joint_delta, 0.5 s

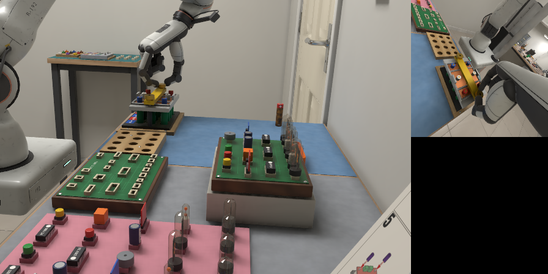R joints -48 30 79 -44 137 140, 376 359 89, 1 0 -100, -81 -58 0, 7, tips 24 47 154, 25 86 157, 9 64 89, -15 61 79, -31 59 72. Torso joints 366. Base. Camera 610 -862 338, -8 95 -31, 100 9 4

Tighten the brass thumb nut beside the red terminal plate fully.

R514498505539483550493t510521489i503484492m500500500r500500500l501500500 B500500500
